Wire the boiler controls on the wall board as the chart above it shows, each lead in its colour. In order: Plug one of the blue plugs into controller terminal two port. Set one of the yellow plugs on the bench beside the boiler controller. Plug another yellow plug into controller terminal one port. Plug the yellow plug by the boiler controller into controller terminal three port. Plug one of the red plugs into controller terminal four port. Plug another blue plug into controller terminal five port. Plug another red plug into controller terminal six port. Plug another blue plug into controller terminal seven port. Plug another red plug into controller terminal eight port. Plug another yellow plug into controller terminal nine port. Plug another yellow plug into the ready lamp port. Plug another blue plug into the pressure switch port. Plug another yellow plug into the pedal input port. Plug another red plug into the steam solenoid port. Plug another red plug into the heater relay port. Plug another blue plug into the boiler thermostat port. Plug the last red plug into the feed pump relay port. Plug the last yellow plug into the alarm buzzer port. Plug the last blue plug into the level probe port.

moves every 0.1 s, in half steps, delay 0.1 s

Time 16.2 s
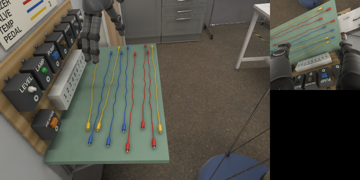C542 R474566387500600500454500411152t500408677i515590678m485590678e544455466

R501498497
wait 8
Rt500501500i500499500m500499500
Rt500509500i500491500m500491500
R501496496t500512500i500488500m500488500e502488493
Rt500511499i500489499m500489499e503484491
Rt500508499i500490499m500490499
Rt500506500i500489500m500489500
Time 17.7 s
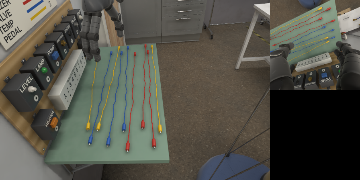C542 R474566387500600500454500411135t500420677i515578678m485578678e545452465

Rt500506500i500488500m500488500
Rt500506500i500488500m500488500
Rt500507500i500488500m500488500
Rt500508500i500488500m500488500
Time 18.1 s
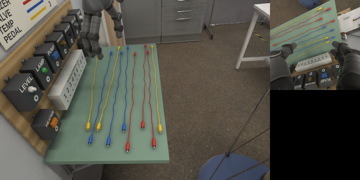C542 R474566387500600500454500411113t500428677i515564678m485564678e545452465

Rt500509500i500488500m500488500
Rt500509500i500488497m500488497
Rt500509500i500488491m500488491
Rt500510500i500487485m500487485
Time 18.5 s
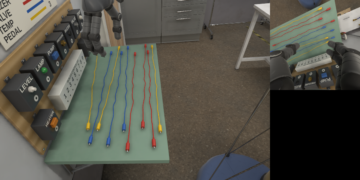C542 R474566387500600500454500411087t500439677i515549677m485549677e545452465

Rt500510500i500488486m500488486
Rt500511494i500489491m500489491
Rt500512489i500491497m500491497
Rt500512484i500494499m500494499
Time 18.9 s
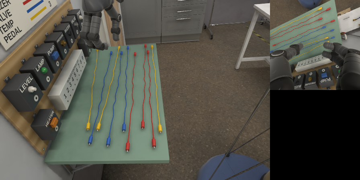C542 R474566387500600500454500411058t500452675i515532661m485532661e545452465

Rt500512488
Rt500509493
Rt500507498
Rt500505500
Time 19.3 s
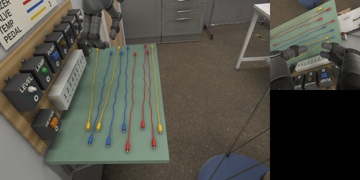C542 R474566387500600500454500411036t500467659i515526660m485526660e545452465

Rt500495503i500497499m500497499
Rt500502500i500499500m500499500
hold
hold
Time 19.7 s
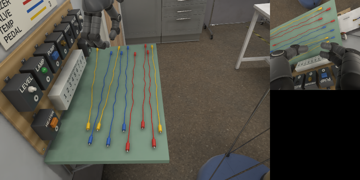C542 R474566387500600500454500411034t500468660i515525660m485525660e545452465

hold
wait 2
R503496495
hold
R503496495
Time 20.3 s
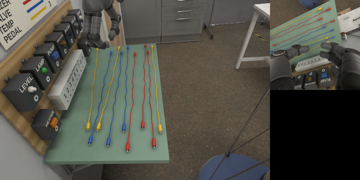C542 R474566387500600500454500411030t500473659i515525660m485525660e545452465

hold
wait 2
B501497505
B502491517
B505482532
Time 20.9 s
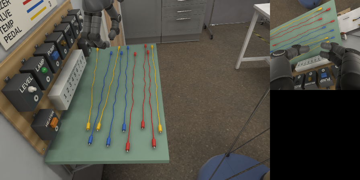C542 R474566386500600500454500411030t500473659i515525660m485525660e545452465

B508473547
B510466559
B511462567
B512459571
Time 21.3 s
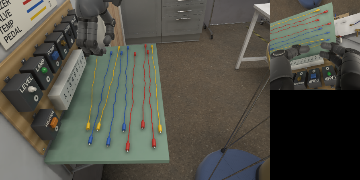C542 R472566375500600500466500406030t500473659i515525660m485525660e531452462

B513460571
B512463566
B510468557
B507475544
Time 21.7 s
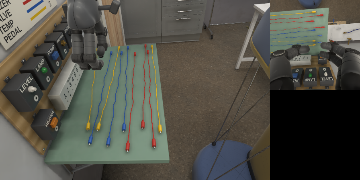C542 R471566357500600500486500401030t500473659i515525660m485525660e511452454

B504484528
B502492513
hold
hold
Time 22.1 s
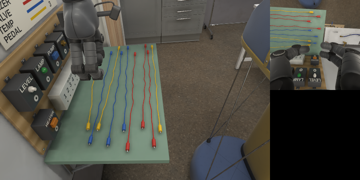C542 R471566349500600500495500400030t500473659i515525660m485525660e503452449

hold
hold
R500504500500494500500e501496497
R497512499500486500500e504492494
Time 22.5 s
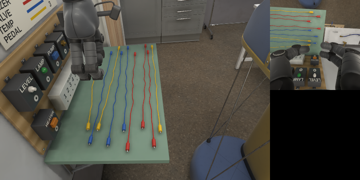C542 R471566349500600500495500400030t500473659i515525660m485525660e503452449

R493528498499476503500e498502494
R489546499499468503500e491518499
R486556503499464503500
R484558503497462503500
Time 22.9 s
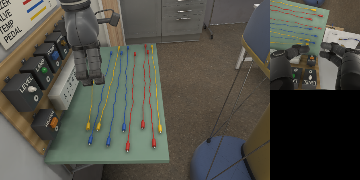C542 R470572349500600500511500401030t500473659i515525660m485525660e503452448

R486556503497462503500
R487556500497462503500
R487556500499462503500e487526494
R485556501499462503500e489522493
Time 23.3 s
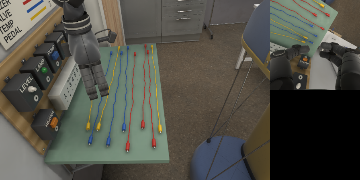C542 R466585350499600498539498408030t500473659i515525660m485525660e500458448

R485556501497462503500
R486558503497462503500
R486556503497462503500
R488556502499462503500
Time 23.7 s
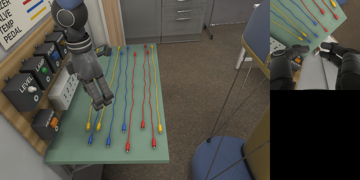C542 R463597350498600496563498423030t500473659i515525660m485525660e498463447

R487556500499464504500
R485556501497464505500e489528491
R485556501497462503500e489528493
R486556503497462503500e489532491
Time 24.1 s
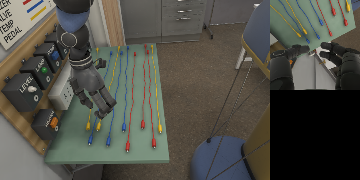C542 R459610351498600494582498443030t500473659i515525660m485525660e495469445

R486556503497462503500e489534493
R486556503497462503500e490532489
R486558503497462503500
R484556501497462503500e486548496
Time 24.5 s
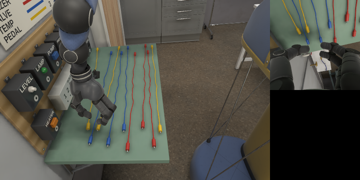C542 R456623352499600491595498469030t500473659i515525660m485525660e493475443

R475558500499466503500e483566499
R465560503499472503500e482580502
R460550501499482503500e485570501
R464530499e491544492
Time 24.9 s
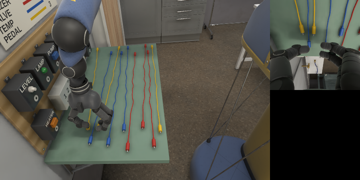C542 R450636353500599490600499494030t500473659i515525660m485525660e490487443

R480512498
R496502499
hold
hold
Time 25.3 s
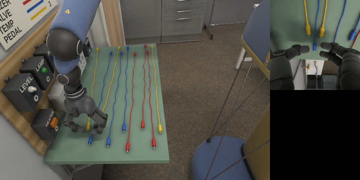C542 R445640353500599489600500497030t500473659i515525660m485525660e489492442

hold
R501498497
hold
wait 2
R501508496500508500500t500505500i500496500m500496500
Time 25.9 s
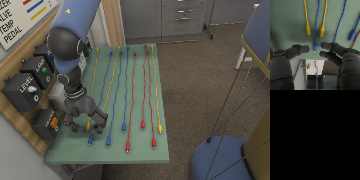C542 R445640353500599489600500496030t500473659i515525660m485525660e489492442

R502520493500514500500
R502534493500518500500t500500499i500499499m500499499
R500540494500518500500t500503497i500496498m500496498
R501538496t500500499i500499500m500499500
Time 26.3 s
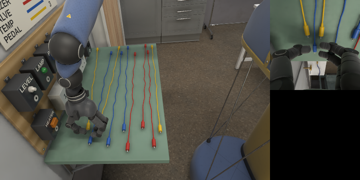C542 R445645352499599489599500488023t500476659i515522660m485522660e488496441

R503528497t500505498i500496499m500496499
R504514499t500508497i500493498m500493498
Rt500500501i500500501m500500501
Ri500504503m500503502
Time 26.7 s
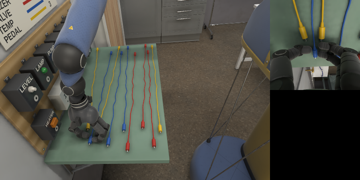C542 R445651352499599489599499484014t500481656i515518658m485518658e488502441

Rt500500503i500499502m500498502
Rt500504502i500497502
R501500497t500505500m500495500
Rt500505500i500496501m500495500
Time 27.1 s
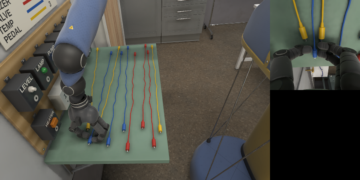C542 R445651352499599489599500484013t500481659i515516659m485517660e488502441

Rt500499500i500496501m500500499
Ri500496501m500500499
Ri500496501
Ri500496501
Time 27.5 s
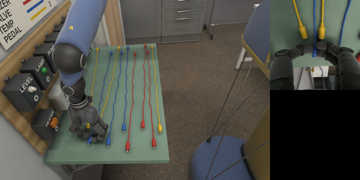C542 R445651352499599490599500484009t500482659i515511659m485516660e488502441

Ri500496501
Ri500496501
Ri500496501
Rt500501500i500499501
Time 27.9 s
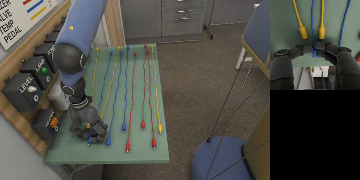C542 R445651352499599490599500484008t500481659i515507660m485516660e488502441

Rt500506497i500498498m500496498
Rt500511495i500495497m500492497
Rt500514493i500492495m500490495
hold
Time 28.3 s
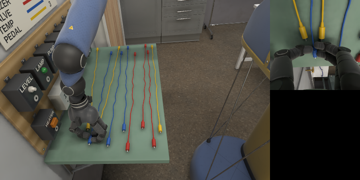C542 R445651352499599490599500484005t500483658i515506659m485515660e488502440

Ri500491496m500489495
hold
hold
hold
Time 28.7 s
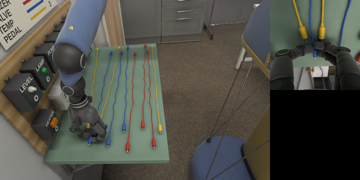C542 R445651352499599489599500484003t500485658i515505659m485515660e488502441

R502498499
R502486499
R502476499t500510494i500492496m500490495
R501468497t500508496i500494497m500491496e502482499
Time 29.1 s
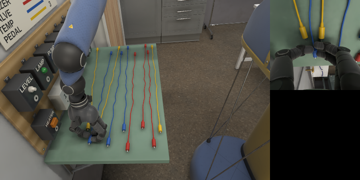C542 R445649352499599489599500484003t500485658i515505660m485515660e488501441

R501470497e503478495
R501480497e501490497
R502492499t500509495
hold
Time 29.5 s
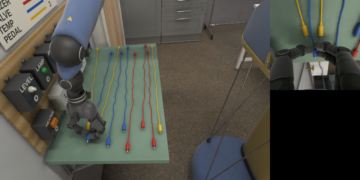C542 R445645352498599489599500484003t500484658i515505660m485515661e488497441

hold
hold
R503478497t500510494i500492495m500490495
R503460501500504500500t500512493i500491494m500488494
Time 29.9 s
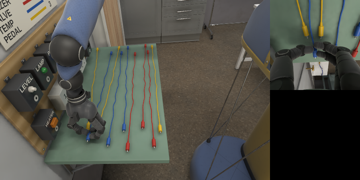C542 R445645352499599489599500484003t500485658i515505660m485515661e488497442

R504454511500516500500t500513493i500490494
R508464523500528500500
R506474532500534500500
R505482534502536499500t500513492i500490494m500487493
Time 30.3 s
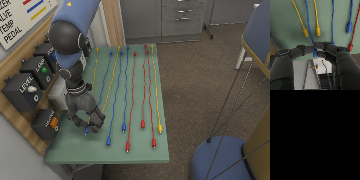C542 R446636355497599490595500470002t500485658i515505660m485515661e489493447

R507486533502536499500t500515491i500488493m500485492e503500528
R506486532500538500500t500516490i500487492m500484491
R507486533500538500500t500517489i500486492m500483491
R507486533500536500500
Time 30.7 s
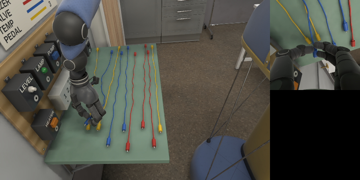C542 R446634363494599491583500445002t500485658i515504659m485515661e490492455

R506486532500536500500
R507486533502536499500
R507488533502538499500e505502528
R506486532500538500500e506500530
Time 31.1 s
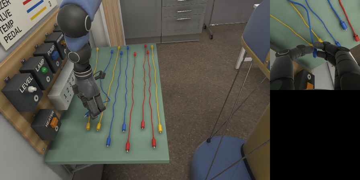C542 R448631370492599493566500425002t500485658i515504660m485515661e492493463

R506486532500536500500
R507486533500536500500
R507488533500536500500
R507486533500538500500
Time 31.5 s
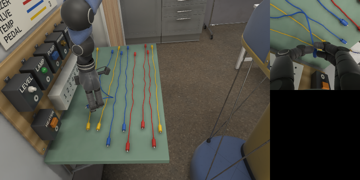C542 R449629378490599495543500409002t500485658i515504660m485515661e493492470

R506486532502538499500
R506486532503536501500e506498519
R506488532501536502500e508498523
R500488532500536500500
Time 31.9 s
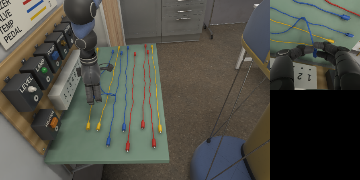C542 R450626385488599498517500401002t500485658i515504660m485515661e495493476

R474494528500530500500
R449504519500520500500
R446510508500510500500t500517490i500488492m500484491
R456508500t500513492i500490494m500487493
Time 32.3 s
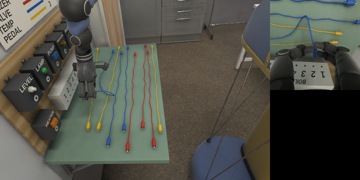C542 R443627391488599500497500400002t500485658i515504660m485515661e496494479

R477502499
hold
hold
R501496497
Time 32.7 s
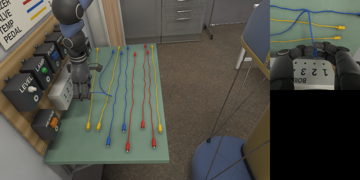C542 R438628391488599500497500400002t500485658i515504660m485515661e495496477

hold
hold
hold
hold
R495498497503506501500e495502485
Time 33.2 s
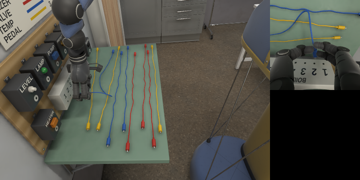C542 R438628391488599500497500400002t500485658i515504660m485515661e495496477

R485498494504512501500e491504473
R475498494506516498500e488504460
R471500495506516498500
R473500494504510501500
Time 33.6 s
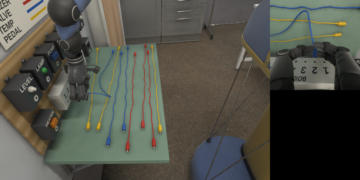C542 R435628391489599503490502401002t500485658i515504660m485515661e493495473

R478498499
R481496500
R483496499
R483498499t500514492
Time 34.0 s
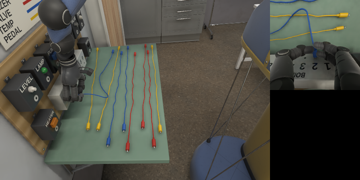C542 R429628391489599506485504401002t500485658i515504660m485515661e492496468

R480498498t500516490i500488492m500485492
R485498499t500517489i500487491m500484491
Rt500518489i500486491m500483491
hold
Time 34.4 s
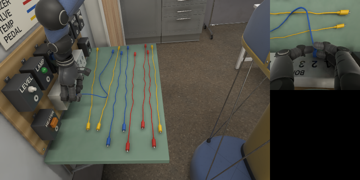C542 R427628391489599506485504401002t500485659i515504660m485515661e492497467

hold
R496498499t500516490i500489493m500485492
R502498499t500507495i500500497m500494495
Rt500496499i500513500m500503498
R503498501t500492500i500516500m500506499
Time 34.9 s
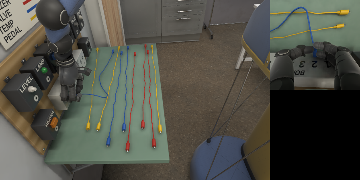C542 R428628391488599506485504401002t500485658i515505660m485515661e492497468

R503496501t500492502i500515501m500506500
R507494502t500494501i500508500m500505500
R519488500t500499500i500503500m500504500
R533480497m500501500
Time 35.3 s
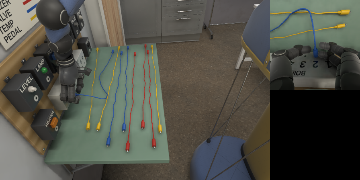C542 R428628391489599506485504401022t500477659i515521660m485521660e492497469

R557464493e508474518
R573452492499496498500i500499500m500499500
R570456487501484497500
R551472481502470499500
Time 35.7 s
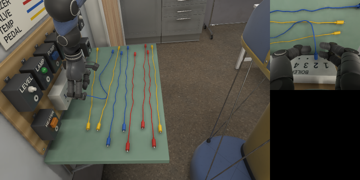C542 R438622391488599505486504401022t500477658i515521660m485522660e494491473

R526486478502462499500
R512494479501460497500
R508498478501460497500e499492490
R508498478500460500500e499492492
